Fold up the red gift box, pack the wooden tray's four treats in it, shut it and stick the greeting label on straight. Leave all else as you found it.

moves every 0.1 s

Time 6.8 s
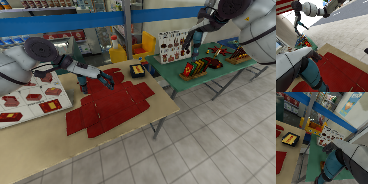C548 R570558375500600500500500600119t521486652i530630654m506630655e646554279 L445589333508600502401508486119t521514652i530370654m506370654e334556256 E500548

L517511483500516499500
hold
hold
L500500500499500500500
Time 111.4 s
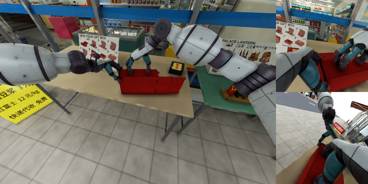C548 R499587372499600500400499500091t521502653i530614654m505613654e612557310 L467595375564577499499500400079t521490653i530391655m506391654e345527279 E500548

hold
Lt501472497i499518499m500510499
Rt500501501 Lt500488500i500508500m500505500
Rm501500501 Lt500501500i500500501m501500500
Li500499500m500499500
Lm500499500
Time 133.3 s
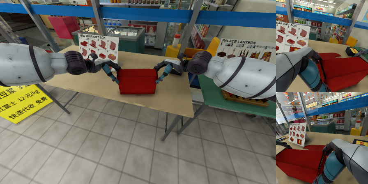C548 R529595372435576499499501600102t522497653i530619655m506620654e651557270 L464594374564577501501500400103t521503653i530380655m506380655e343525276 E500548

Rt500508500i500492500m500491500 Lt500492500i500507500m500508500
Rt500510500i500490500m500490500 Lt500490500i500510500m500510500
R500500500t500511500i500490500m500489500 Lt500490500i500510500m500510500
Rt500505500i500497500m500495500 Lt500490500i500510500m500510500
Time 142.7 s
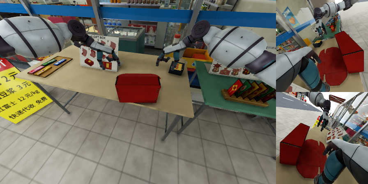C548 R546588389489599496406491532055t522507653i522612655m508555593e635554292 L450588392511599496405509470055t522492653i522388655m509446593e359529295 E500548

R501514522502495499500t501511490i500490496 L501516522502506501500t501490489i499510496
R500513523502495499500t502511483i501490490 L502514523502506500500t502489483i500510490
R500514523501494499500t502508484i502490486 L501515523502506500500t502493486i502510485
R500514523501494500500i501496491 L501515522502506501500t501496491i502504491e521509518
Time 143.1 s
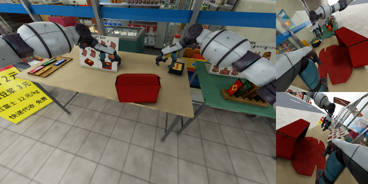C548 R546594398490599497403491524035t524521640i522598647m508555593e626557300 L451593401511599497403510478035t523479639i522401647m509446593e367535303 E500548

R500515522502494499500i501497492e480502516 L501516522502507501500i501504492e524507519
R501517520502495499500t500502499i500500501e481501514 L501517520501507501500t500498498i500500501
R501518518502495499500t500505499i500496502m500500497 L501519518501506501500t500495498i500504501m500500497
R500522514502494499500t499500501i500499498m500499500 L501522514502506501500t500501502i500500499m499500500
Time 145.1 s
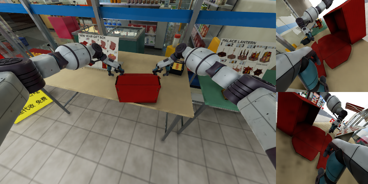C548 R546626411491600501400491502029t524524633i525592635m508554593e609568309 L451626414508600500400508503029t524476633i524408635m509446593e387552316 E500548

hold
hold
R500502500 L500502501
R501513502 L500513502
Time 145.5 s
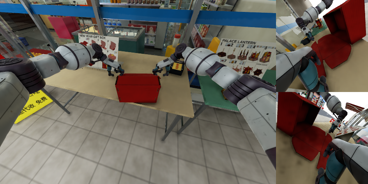C548 R546626411491600501400491502029t524524633i525592635m508554593e609568309 L451627414508600500400508503029t524476633i524408635m509446593e387552316 E500548

R501523503499500500500 L501524502499499499500
R500522503 L501524502
R499514501 L500515501500500500500
R500506499 L499507500
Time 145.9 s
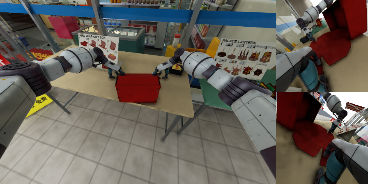C548 R546635412491600500400491502029t524524633i525592635m508554593e605572310 L452634415509600500400509502029t525476632i524408635m509446593e390557316 E500548

hold
hold
Lt500501502
L500506500
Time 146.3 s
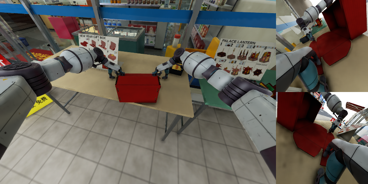C548 R546635412492600500400492502029t524524633i525592635m508554593e605572310 L451634415509600500400509502029t524475632i524408635m509446593e391557317 E500548

R496501501 L504504500i500500501
R491501501 L508502500t499502502
R489501501 L511502500i500499501
R491500501 L510502500e503498502
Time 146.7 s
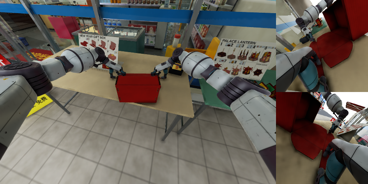C548 R544634412492600500400492502029t524524633i525592635m508554593e605572310 L454633415508600500400508502030t524477633i524408635m509446593e391557317 E500548

R495500501 L507502500
R498500501 L504502500i500500499
L502502500
Lt500499500
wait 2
R497501500 L503502500
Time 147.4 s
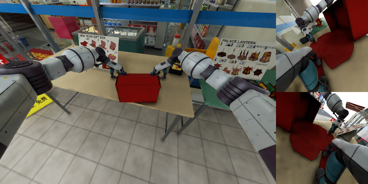C548 R542634412491600500400491502030t524523634i525592635m508554593e604572311 L455633415508600500400508502031t524477634i525407635m509446593e392556317 E500548

R496502500 L505502499t501498500
hold
Rt500502499 Lt501497499
R497502501 L504503500t501497498
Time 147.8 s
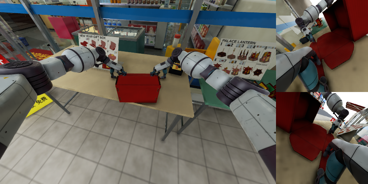C548 R542634412492600500400492502031t524522634i525592635m508554593e604572311 L456633415508600500400508502031t524478635i525407635m509446593e392556317 E500548

R497502501500500501500t499503499
hold
R497501500t499504498
R496498500500500503500 L505498499500500496500t501497498
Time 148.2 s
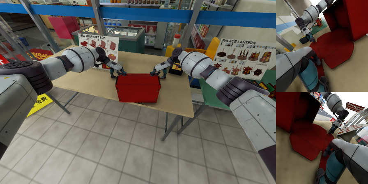C548 R542634412491600500400491502030t524522634i525592635m508554593e604572311 L456633415509600500400509502031t524478634i525407635m509446593e392556317 E500548

R496493500500500507500t499504498e503500498 L505494499500500493500
R496489500500500511500 L504491500500500490500t500496497
R496487500501500513500 L505487500500500487500t499495497
R495487499500500514500t499505497 L506486499499500485500
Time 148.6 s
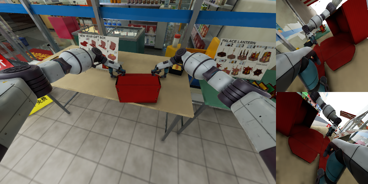C548 R542629412476597501403476502030t524522634i525592635m508554593e606574309 L456629415524597500403524502031t525478634i525407635m509446593e390559316 E500548

R493486500500500514500 L508485499499500485500
R489485500500500511500 L512484500500500489500t499495497e499512497
R487485500500500507500 L515486499500500493500t498495497
R488492500500500504500 L513492499
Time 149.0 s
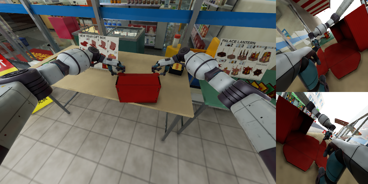C548 R540622412464593501407464502027t524526631i525592635m508554593e606575309 L458621415536593500407536501028t525475631i525407635m509446593e388563314 E500548

hold
Rt500500501
Rt500499502 Lt499500502
R495504501t500498503 L507504501t499501502
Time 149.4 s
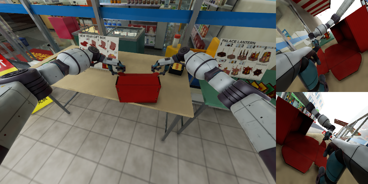C548 R539621413463593501407463502026t524527630i525592635m508554593e606575309 L459620415537593499407537501026t524472629i525407635m509446593e388563314 E500548

R489499501t500498503 L514498500t499502503
R482494502t500498503 L522492499t499503504
R476493502t500498503 L528492499t499503504
R472496502t500500503i500498500e492498505 L530496500t500501504i500502500
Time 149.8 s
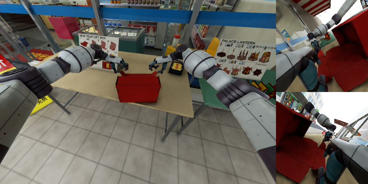C548 R534616413463593501407463502027t524526631i525592635m508554593e605574310 L465616414536593499407536502027t523473630i525407635m509446593e389561315 E500548

R469503502t500500502e490500505 L532503501t501501503
R469510502t500504501i500495499m500500497e489505504 L531510501t502498502i501506499m500500497
R472518501t500507500i501490497m500499496 L528518500t501494500i501510497m500501496
R476521502t501509499i502489496m500500496 L524519501500500498500t501490499i502511497m500501496
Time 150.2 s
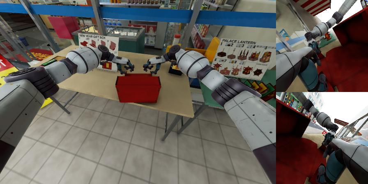C548 R520619412463593500407463502016t525532632i526584633m508554590e600575311 L479619413537593499407537502017t525468631i526416633m509446590e394562316 E500548

R480516501t501505499i501495499m500500496 L520515500t500495499i500504499m500500496
R484516499501500501500t500502500i500499501m500500496 L517516498t500498500i500501501m500500496e510507502
R488517499501500502500m500500496 L512517499501500498500t500499501i500501502m500500496e508508501
R492520499500500504500t500502501i500498501 L508518500500500496500t500497500i500503500m500500497
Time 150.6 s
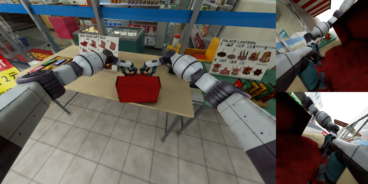C548 R514626413461592501408461502010t525537631i526581633m509554585e595579313 L485626414539592499408539502010t525464631i526420633m509446585e399567318 E500548

R496519500500500504500t500503500i500496500 L504519500500499496500t500495500i500505500m500499498
R497516500t500504500i501495500 L502517500t500494499i501505499
R499510500500500501500t500505499i501495499 L501510500500500499500t501494499i501505499
R498511500t500506499i501495499 L502511500t499503502i499497502m500500508
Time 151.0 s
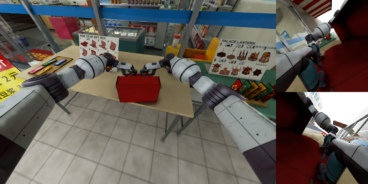C548 R513630414459591501409459502004t524540631i527575633m509554584e593583313 L486629414541591499409541501003t524459631i527426632m509445584e400571318 E500548

Rt500497502i499504502m500501508 L503511501t500505503
R498508501t501495503i499506503 L503509501t500507503i499495502m500500507
R502496501500500499500t501493503i499506502m500500507 L498498501500500501500t500506503
R508484501499500496500e512485501 L491485501500500504500t500506502m500500502
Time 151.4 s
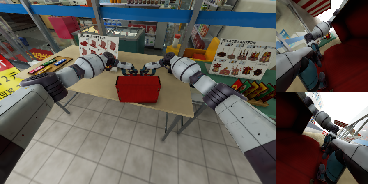C548 R514629413461592501408461502011t525536634i526580635m509555592e594582312 L485628413538592499408538501012t524465634i526420635m509446592e400569317 E500548

R515476501500500492500t500495502 L484477501500500508500i500499500m500500501
R519476499500500488500 L481477499500500512500e489469503
R523485498500500485500t500501499 L478486498500501515500t500499500e492469503
R525492500499500483500t500503499 L475493501500500517500t500498499e495471504
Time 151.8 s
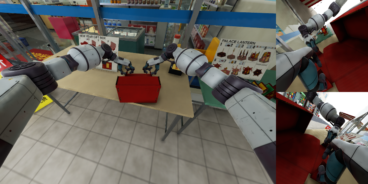C548 R523621413479598501402479502013t524533634i526581635m509554593e600572313 L475621414520598500402520502014t524467634i526419635m509446593e395558319 E500548

R526499501499500484500t500503499 L474500502499500516500t500497499e497477503
R526502501500500486500 L473502502500500514500e497482502
R525503500500500491500 L475503500500500509500e495490500
R521498499 L478500500e493496497
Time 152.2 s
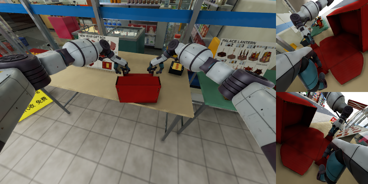C548 R534622413496600500400496502011t524536634i526581635m509554593e603565313 L465622414504600500400504501012t524464633i526419635m509446593e393550318 E500548

R518501499 L481501500e493500497
R514498501 L486498501
R507489500 L494489500
R501478498t500498499i500503500 L499478498t500503500i499497500
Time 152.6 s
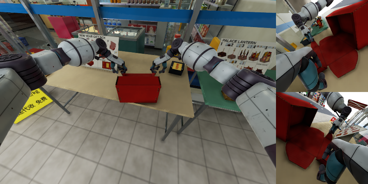C548 R539619412496600500400496502011t524536634i526581635m509554593e606564312 L459618414504600500400504501012t524464633i526419635m509446593e390549317 E500548

R501474488t500494500i499506500 L498473488500500499500t500506500i499494500
R504477477500500501500t500491500i499509500 L495477477t500509500i499491500e472487485
R507486467500500502500t500490500i499509500e534498479 L492486467500500498500t500509500i499491500e464490481
R508497463499500503500t500493500i499506500e535502475 L492497463e463497476
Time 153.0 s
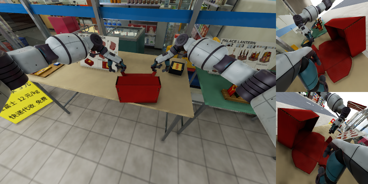C548 R541610402495600501400495502027t524526633i525591635m509554593e616561307 L457610404505600501400505501027t524474633i525409635m509446593e379544312 E500548

R508514467499500503500t500497500 L492515467499500498500e471507479
R505528476 L494528476499500497500e482515486
R503539488499499502500 L496539488e492520491
R501539497499499502500 L498539497499500498500e501520498
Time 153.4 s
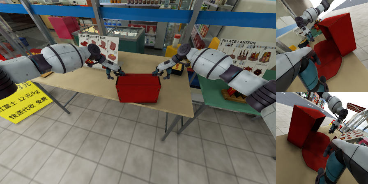C548 R543620393493600501400493502029t524524633i524593635m509554593e625567299 L455620395507600501400507501029t524476633i524407635m509446593e370549305 E500548

R500526500499500502500 L500526500e503513500
Le502505501
R501499499 L500499499
hold
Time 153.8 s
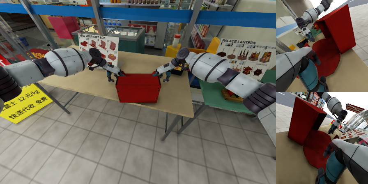C548 R543627393491600500400491502029t524524633i524593635m509554593e624570298 L455627395508600500400508501029t524476633i524407635m509446593e371553305 E500548

R500501500
hold
L500500501
L500499501
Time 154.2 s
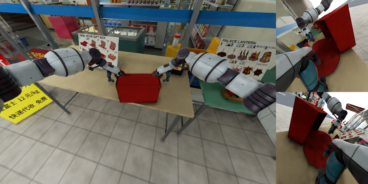C548 R543627393491600500400491502029t524524633i524593635m509554593e624570298 L455627395508600500400508501029t524476633i524407635m509446593e371553304 E500548

hold
hold
hold
R500513500 L500513500500501499500
R500524500501500499500 L500523499
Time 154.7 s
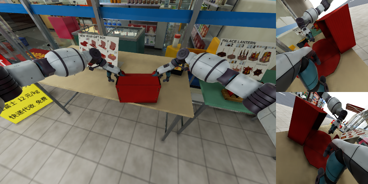C548 R543628393491600500400491502029t524524633i524593635m509554593e624571298 L455628395509600500400509502029t524476633i524407635m509446593e371554305 E500548

R500524500 L500523499e503509501
R500512501 L501513500
R500506499 L501506500
L500506499t500501501
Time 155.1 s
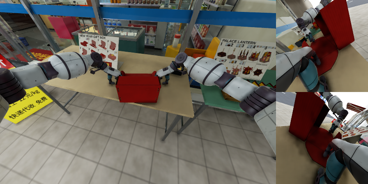C548 R543634393492600501400492502029t524524633i524593635m509554593e623573298 L455634395509600500400509502029t524476633i524407635m509446593e372556305 E500548

hold
hold
R496503500 L505504500
R491502500t500499500 L509502500i500501500
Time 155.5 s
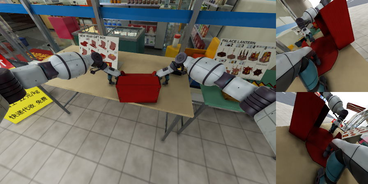C548 R543634393492600501400492502028t524524633i524592635m509554593e623574298 L455634395509600500400509502029t524476633i524407635m509446593e372556306 E500548

R488502501t500499501 L512502500t501501501
R489502501 L511501500t501501501
R493501500 L507501499
L504502499i500499500
